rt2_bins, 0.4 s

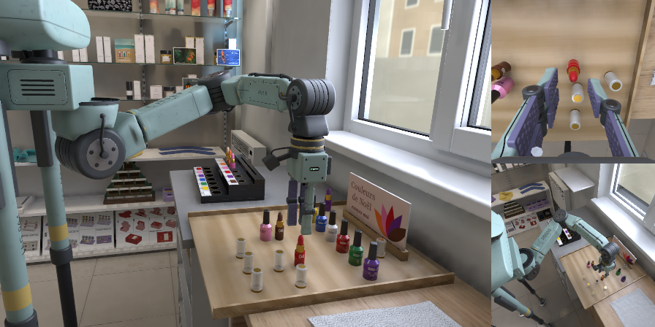R 647 -168 108, 0 0 -100, 0 -100 0, 35. Base. Camera 390 -801 402, 21 95 -25, 98 -21 2

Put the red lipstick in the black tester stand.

0 128 128 113 128 128 128 180 128 128 128
